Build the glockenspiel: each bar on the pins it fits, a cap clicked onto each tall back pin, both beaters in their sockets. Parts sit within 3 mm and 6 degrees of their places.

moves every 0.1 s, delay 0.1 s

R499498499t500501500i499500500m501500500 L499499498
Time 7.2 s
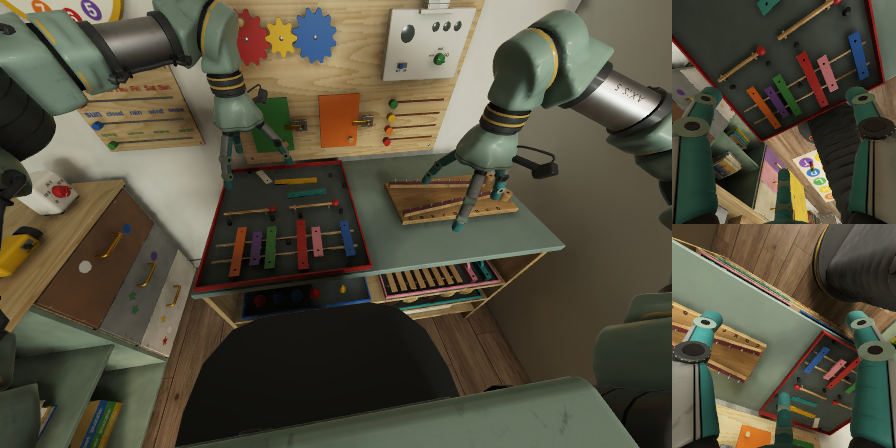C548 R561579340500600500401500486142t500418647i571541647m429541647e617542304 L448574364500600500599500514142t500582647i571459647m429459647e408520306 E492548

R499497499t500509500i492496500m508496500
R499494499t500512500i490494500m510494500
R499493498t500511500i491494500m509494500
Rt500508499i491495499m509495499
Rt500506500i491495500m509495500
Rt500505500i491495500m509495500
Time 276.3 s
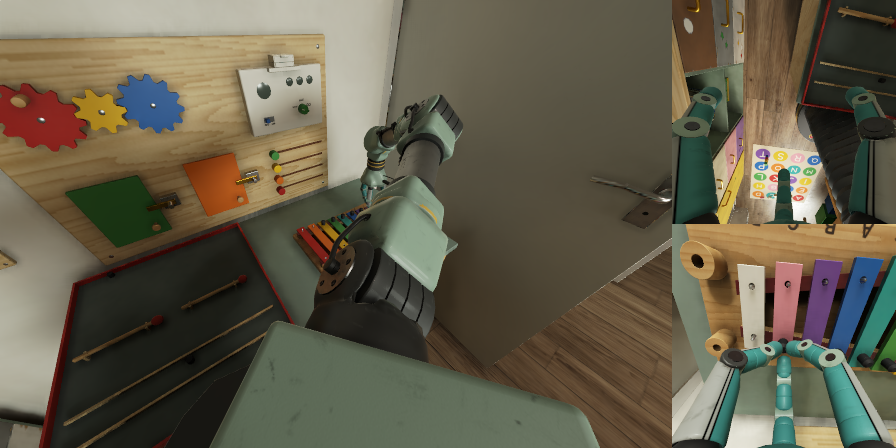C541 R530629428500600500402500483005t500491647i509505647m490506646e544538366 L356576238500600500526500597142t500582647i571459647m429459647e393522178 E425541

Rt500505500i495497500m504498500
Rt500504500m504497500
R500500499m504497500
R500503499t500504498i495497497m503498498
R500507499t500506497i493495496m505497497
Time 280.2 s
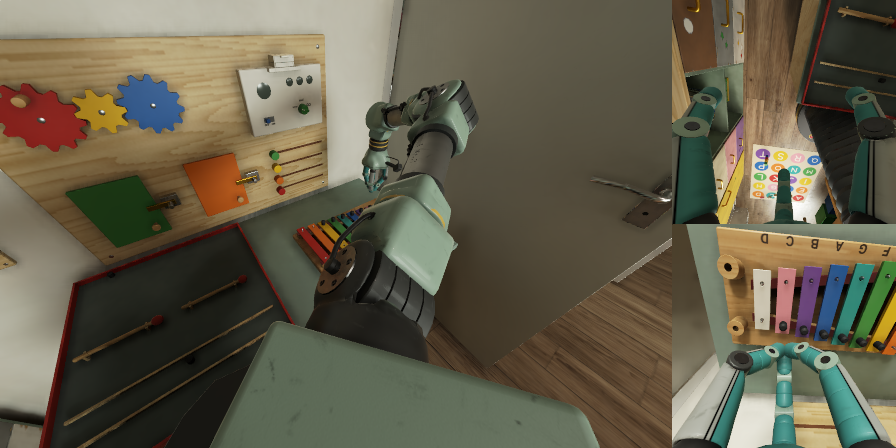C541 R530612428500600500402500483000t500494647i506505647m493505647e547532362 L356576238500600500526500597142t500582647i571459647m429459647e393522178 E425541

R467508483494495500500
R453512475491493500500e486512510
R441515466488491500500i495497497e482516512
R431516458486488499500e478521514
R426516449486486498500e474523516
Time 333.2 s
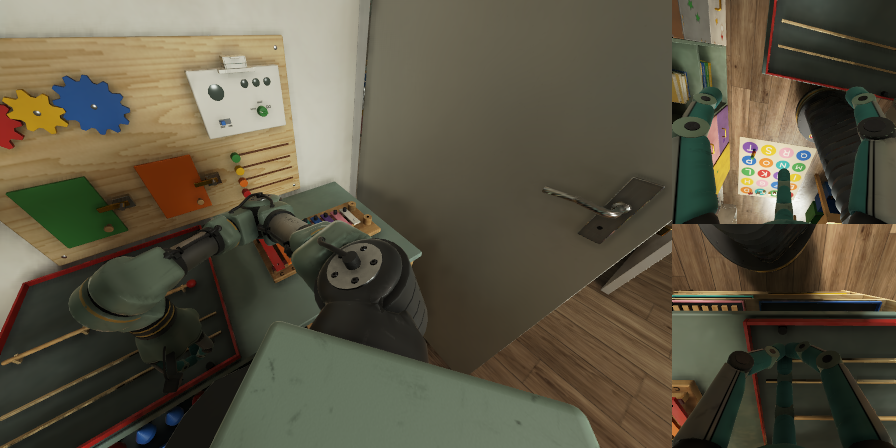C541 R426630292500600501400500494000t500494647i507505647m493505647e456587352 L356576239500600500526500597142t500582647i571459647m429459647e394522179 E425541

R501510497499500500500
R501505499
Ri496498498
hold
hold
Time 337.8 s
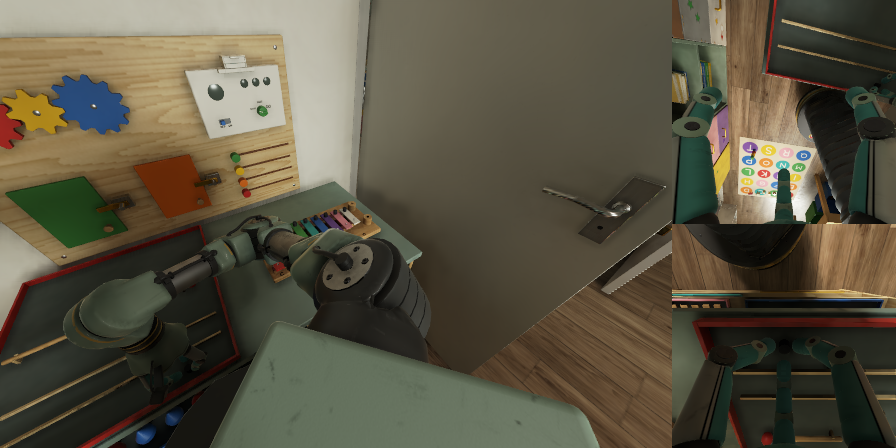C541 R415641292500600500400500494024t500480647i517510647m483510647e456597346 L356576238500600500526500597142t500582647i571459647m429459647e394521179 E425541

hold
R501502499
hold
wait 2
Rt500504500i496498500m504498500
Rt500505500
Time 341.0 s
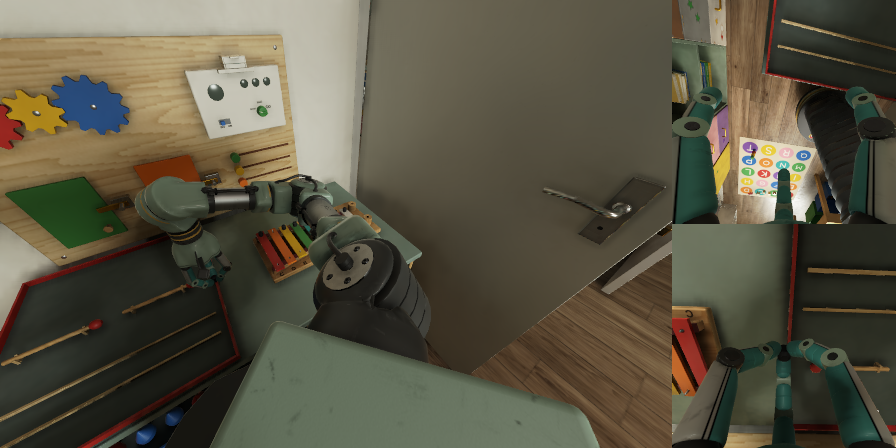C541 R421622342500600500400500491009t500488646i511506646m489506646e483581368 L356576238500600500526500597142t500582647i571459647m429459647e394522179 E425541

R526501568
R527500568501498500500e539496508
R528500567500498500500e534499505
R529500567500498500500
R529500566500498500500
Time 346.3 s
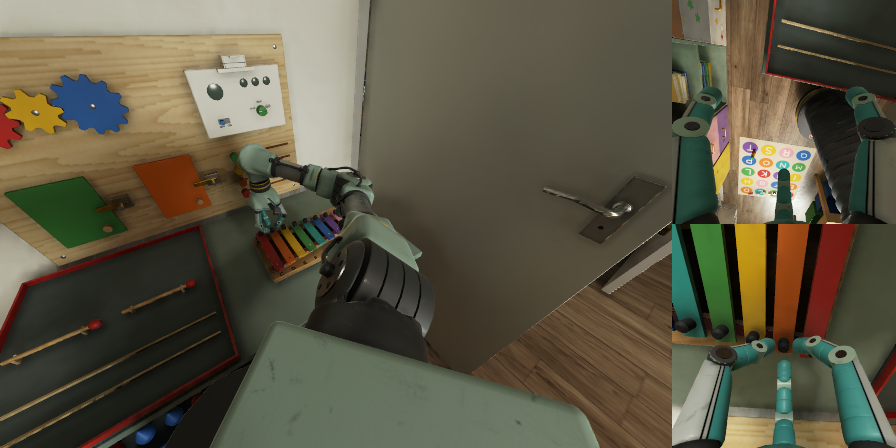C541 R441629394500600500401500486024t500480646i517510646m483510646e507580372 L356575238500600500526500597142t500582647i571459647m429459647e394522178 E425541

hold
Ri496498500m504497500
Rt500504500i496498500m504497500
Rt500504500i496498500m504497500
Rt500504500i496497500m504498500
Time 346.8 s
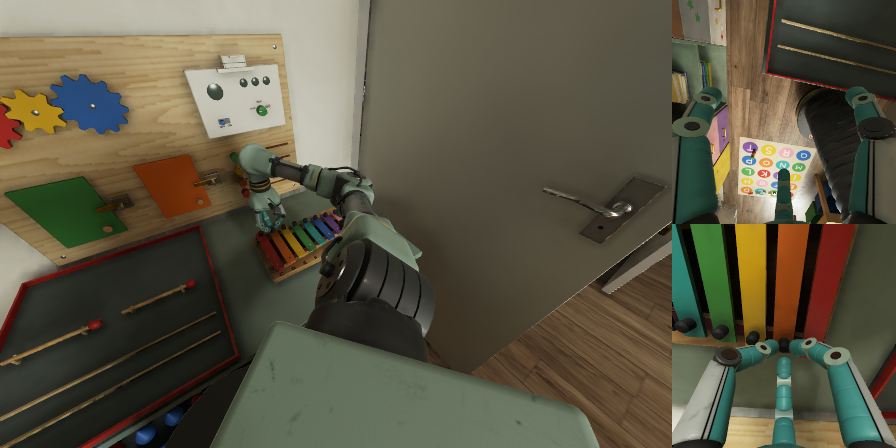C541 R441629394500600500401500486012t500486646i512507647m488507647e507580372 L356575238500600500526500597142t500582647i571459647m429459647e394522178 E425541

Rt500504500i496497500m504498500
Rt500504500i496497500m504498500
Rt500504500i495498500m504497500
Rt500504500i495498500m504497500
R501499499t500504501i496498500m504498500
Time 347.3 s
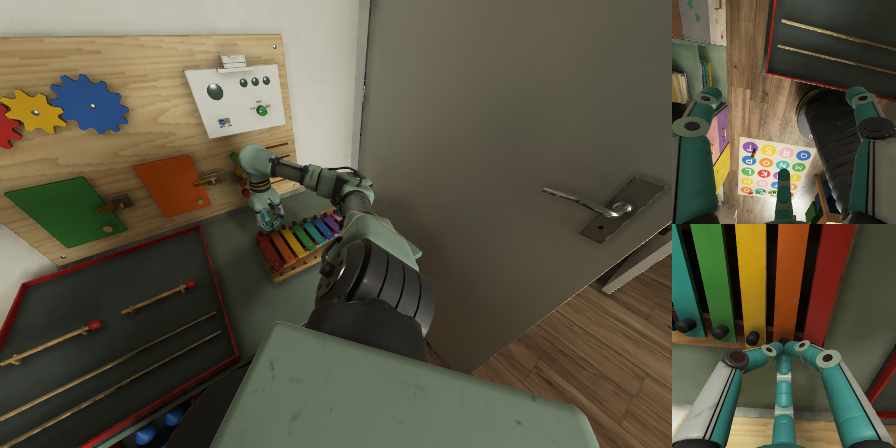C541 R441629394500600500401500486001t500491647i507504647m493504647e507580372 L356575238500600500526500597142t500582647i571459647m429459647e394522178 E425541

R501502499t500502499i497498498m503499498
R501506499t500504498i494496496m506497496
R501510499t500506496i491495494m509495494
R501512499i490494494m510494494
R501515499t500507496i489494493m511494494
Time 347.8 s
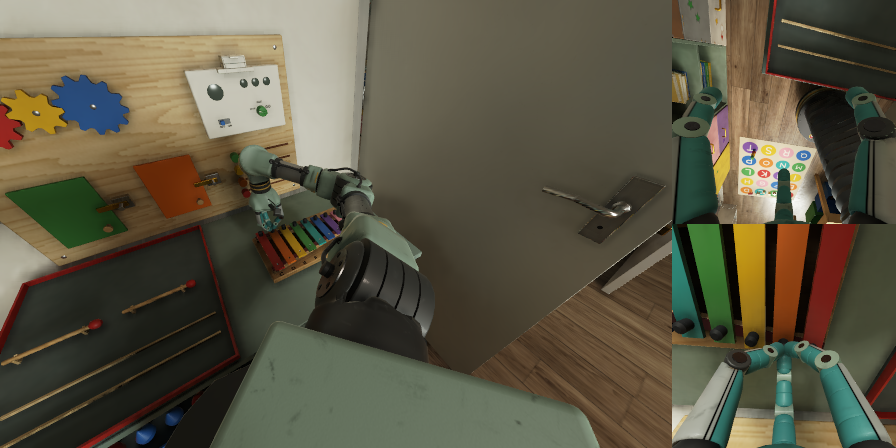C541 R441630395500600500401500486000t500492646i507504647m493504647e507581372 L356575238500600500526500597142t500582647i571459647m429459647e394522179 E425541

R501517499t500508496i488493493m512493493
Ri486492492m513492492
R501513499t500506498i490494495m509494495
R501507499
R501500499
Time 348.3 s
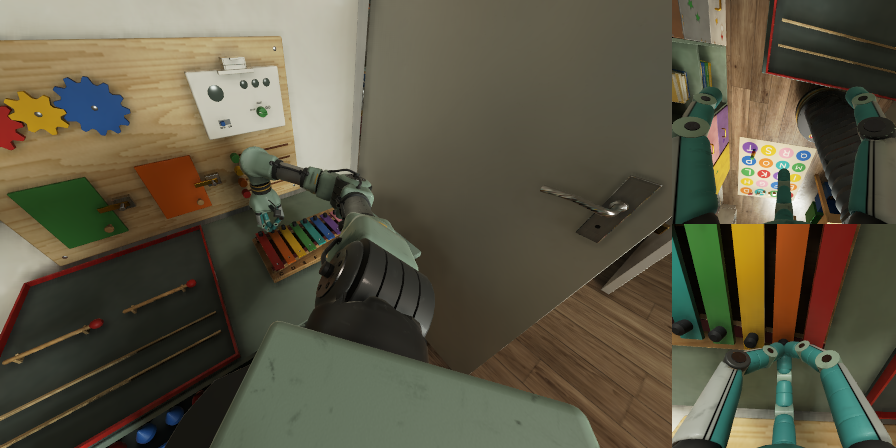C541 R440630396500600501401500486000t500492646i507504647m493504647e506581373 L356576239500600500526500597142t500582647i571459647m429459647e393522180 E425541

R501492499
R501488499
R501488499t500507496i488494493m510494493
Rm510494494
Rt500508496i488494493m511494493
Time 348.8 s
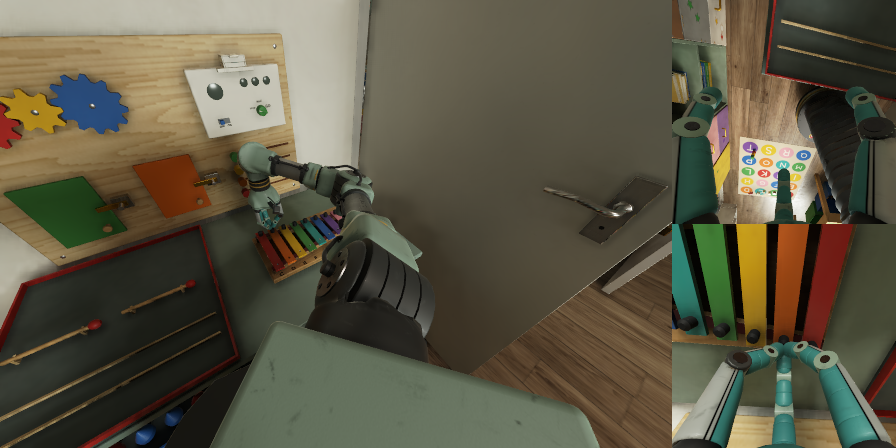C541 R441627394500600500401500486000t500493646i506503647m494503647e507579372 L356575238500600500526500597142t500582647i571459647m429459647e394522178 E425541

Rt500508496i487493493m512493493
R501498499t500509495i486492491m513492492
R501497499t500510495m514492492
R499487497t500505496i491495493m509495493
R497475495t500495499i502502498m497502498
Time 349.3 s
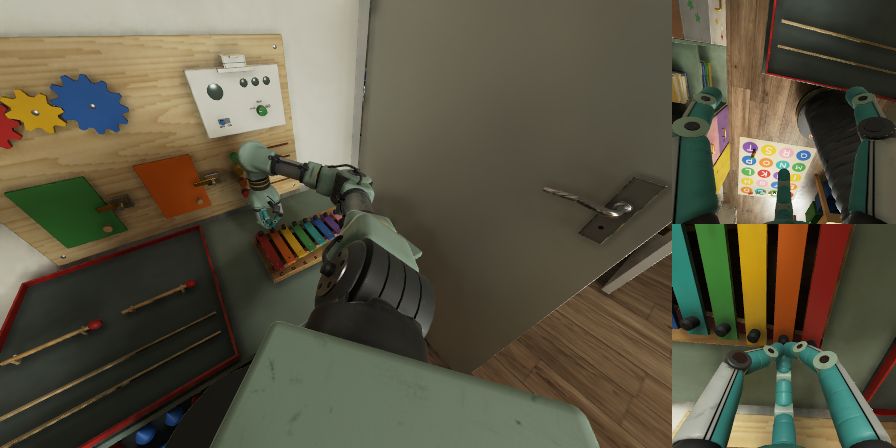C541 R441626394500600500401500486000t500493646i506503647m494503647e507578372 L356575238500600500526500597142t500582647i571459647m429459647e394522178 E425541

R492471491500495500500t500486500i512507499m487508499
R488476487500488500500t500485501i514508500m486509501e484500499
R483487482500481500500i512507501m488507501
R479494478500477500500m494503501
R476497476500475500500
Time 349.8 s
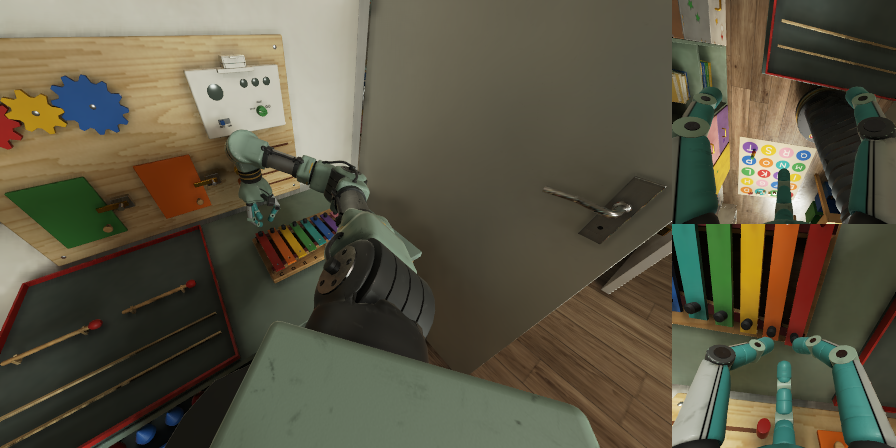C541 R436619389500600500405500469029t500477647i519511646m481511646e502578372 L356576238500600500526500597142t500582647i571459647m429459647e394522178 E425541

R475498474500475500500
R474498474500475500500
R474498474500475500500
R474498474500475500500e472504494
R474498474500475501500e473503494
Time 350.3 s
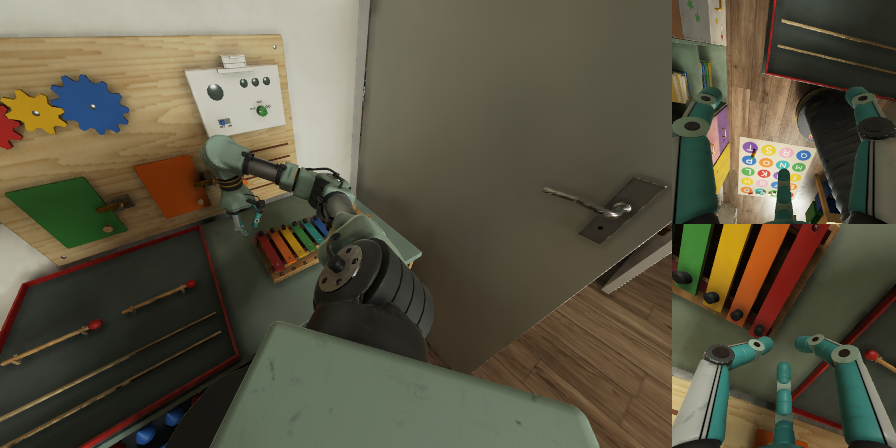C541 R425619379501600500422500438030t500477647i520511647m480511646e491581370 L356576238500600500526500597142t500582647i571459647m429459647e394522178 E425541

R474499474500475501500e474500494
R474498474500475501500
R474498473500475500500
R474498473500475500500e470501491
R474499473500475500500e470501490
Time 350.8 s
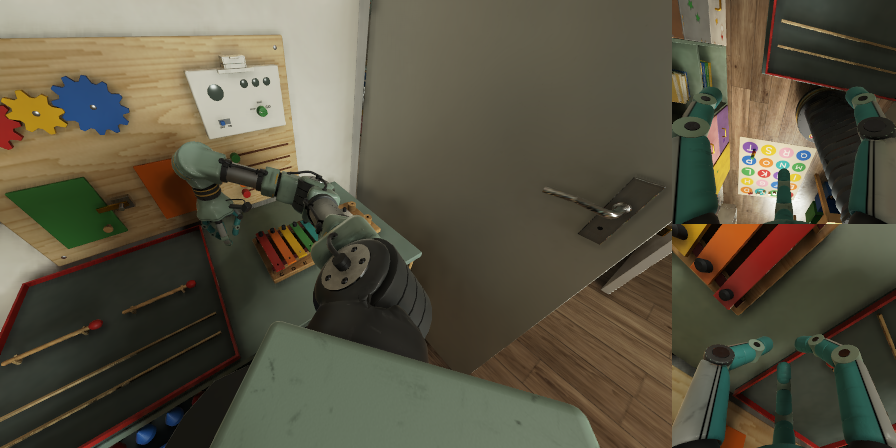C541 R414619369500600500449500414030t500477647i520511647m480511646e481581367 L356576238500600500526500597142t500582647i571459647m429459647e394522178 E425541

R474498474500475500500e471499490
R474498474500475500500e471501488
R474498474500475500500e471501487
R474498473500475501500e470501486
R474498473500476501500e470501485
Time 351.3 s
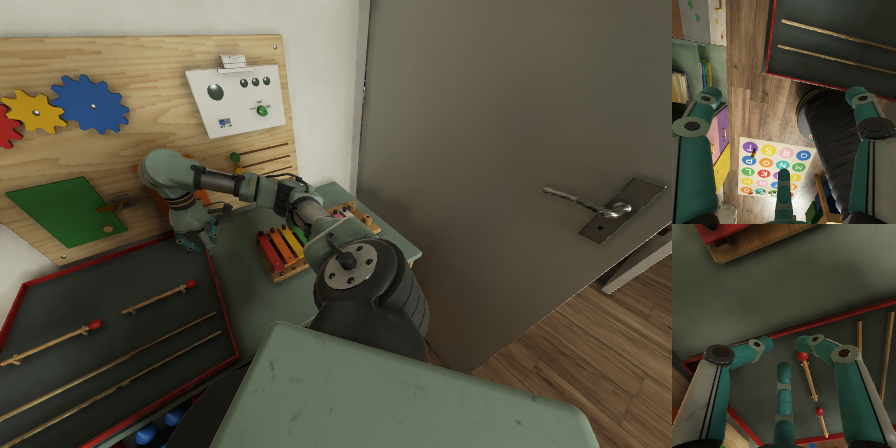C541 R403619358501600500482500402030t500477647i520511647m480511646e470580363 L356576238500600500526500597142t500582647i571459647m429459647e394522179 E425541

R474498474500476501500e470501484
R474499474500475500500e470498484
R474498474500475500500e470497483
R474498474500475500500e469500480
R474498474500475501500e469503478
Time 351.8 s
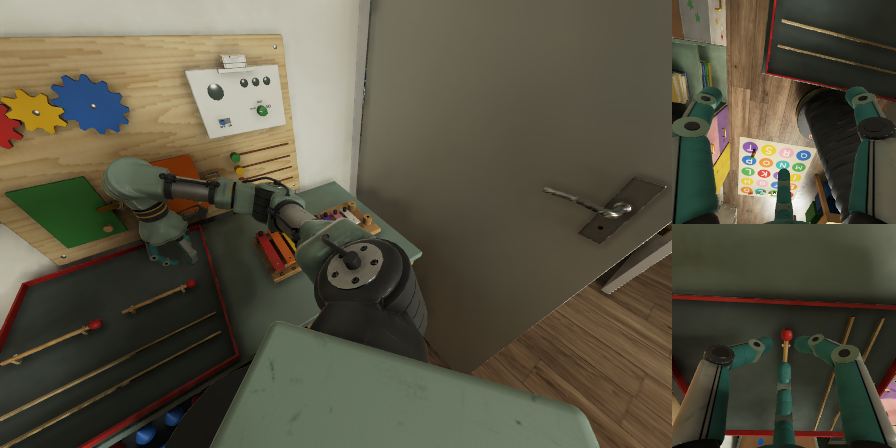C541 R392619348501600500518500402030t500477647i520511647m480511646e459579357 L356576238500600500526500597142t500582647i571459647m429459647e394522179 E425541

R474498474500475501500e471501478
R477499477501475501500e474500480
R481499480501476500500
R484506483501481500500
R486513484500487500500
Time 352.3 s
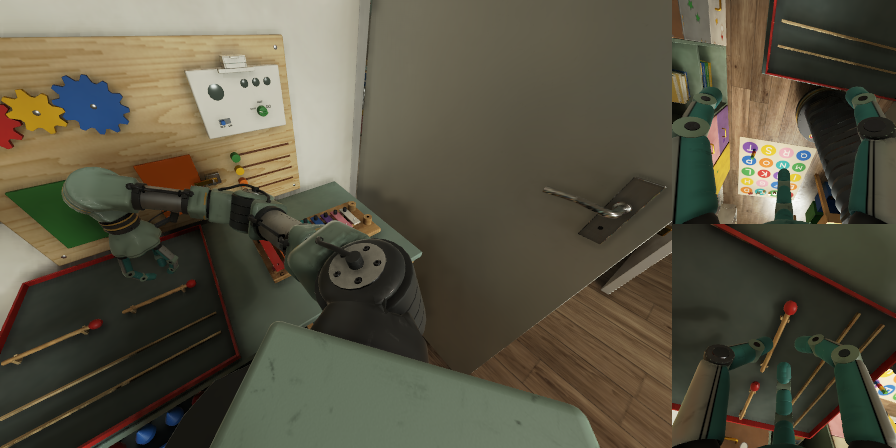C541 R382619339500600500550500413030t500477647i520511647m480511646e449580350 L356576238500600500526500597142t500582647i571459647m429459647e394521179 E425541

R490518488
R494516493
R498510497
R500505498
hold
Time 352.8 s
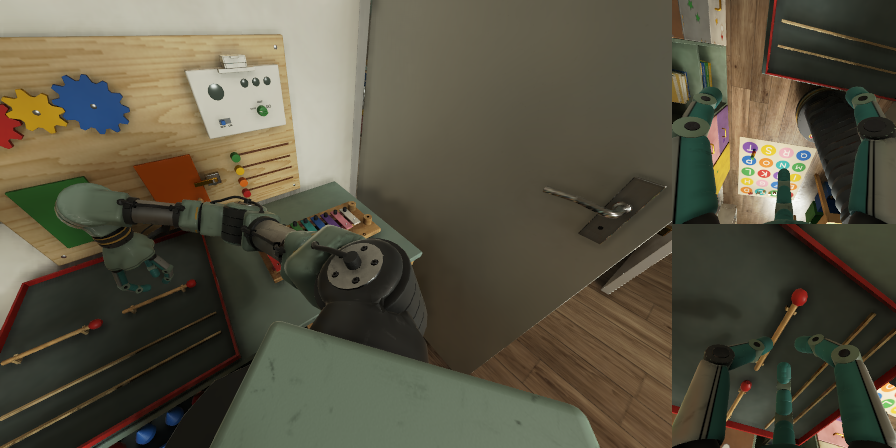C541 R379625336501600500555500416030t500477647i520511647m480511646e447584346 L356576238500600500526500597142t500582647i571459647m429459647e394521179 E425541

hold
hold
R502512499
R502526500
R502540500
R502541500
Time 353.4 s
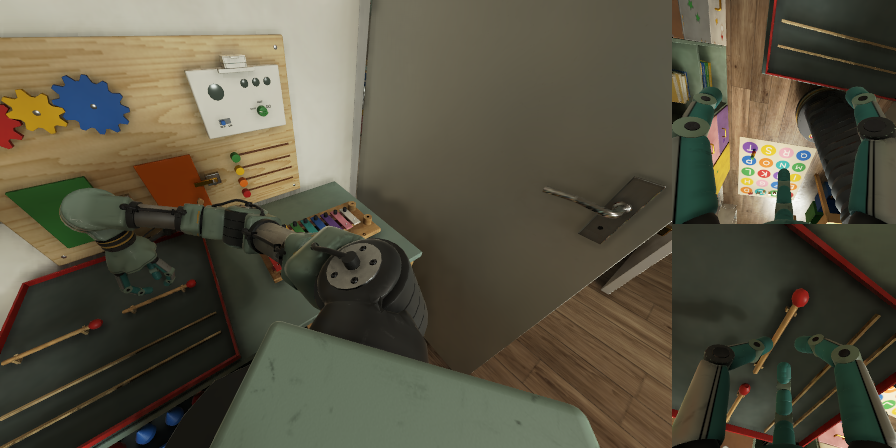C541 R380631336500600500555500416030t500477647i520511647m480511646e448589344 L356576238500600500526500597142t500582647i571459647m429459647e394521179 E425541

R502533500
R501521499
R501510499
R501503499
hold
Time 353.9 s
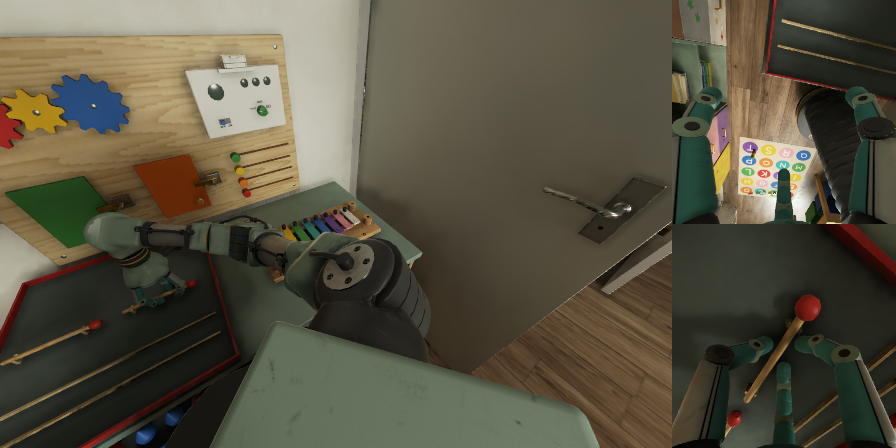C541 R380642337501600500555500416030t500477647i520511647m480511646e449595342 L356576238500600500526500597142t500582647i571459647m429459647e394521179 E425541

hold
Rt500504500i496498500m503498500
Rt500505500m504498500
Rt500505500i496498500m504498500
Rt500505500i496498500m504498500
Rt500505500i496498500m504498500
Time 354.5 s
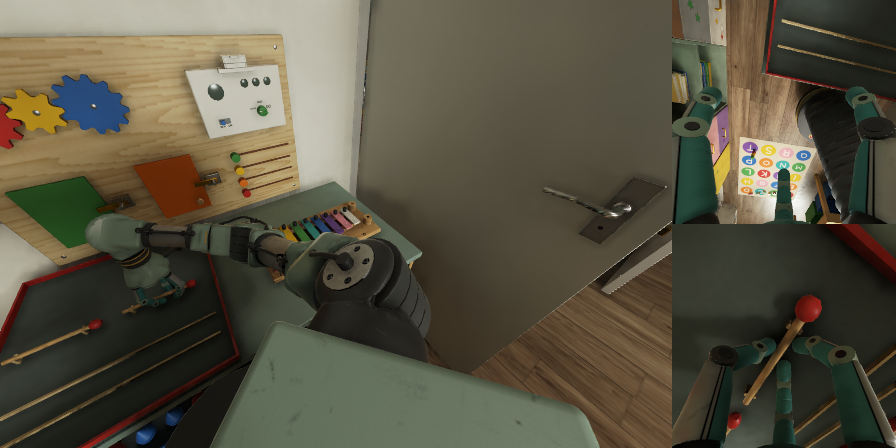C541 R380642337500600500555500416022t500481647i517509647m484509647e449595342 L356576238500600500526500597142t500582647i571459647m429459647e394521179 E425541

Rt500500499i496498500m504498500
Rt500499499i495498500m504498500
Ri495498500m504497500
Ri495497500m504497500
Ri495497500m505497500
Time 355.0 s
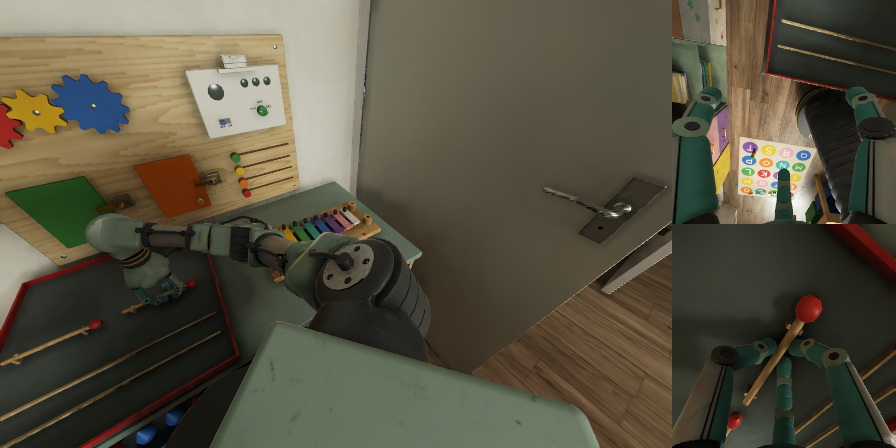C541 R380642337500600500555500416013t500481646i511507647m489506647e449595342 L356576238500600500526500597142t500582647i571459647m429459647e394521179 E425541

Ri495497500m505497500
Ri495497499m505497499
Rt500502499i496497498m504498498
Rt500509496i489493492m511494492
Rt500515493i483490487m518490487
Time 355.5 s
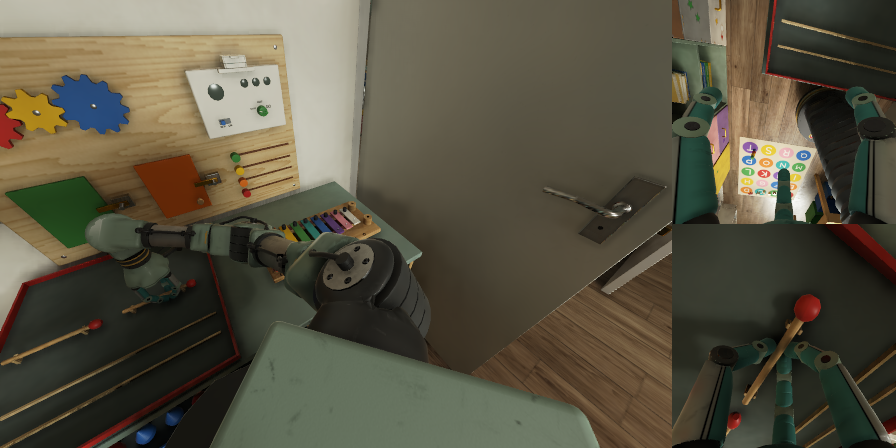C541 R380642337500600500555500416007t500481646i506504647m493504647e449595342 L356576238500600500526500597142t500582647i571459647m429459647e394521179 E425541

Rt500516492i481489485m519489485
hold
Rm518490487
hold
hold
R501483499
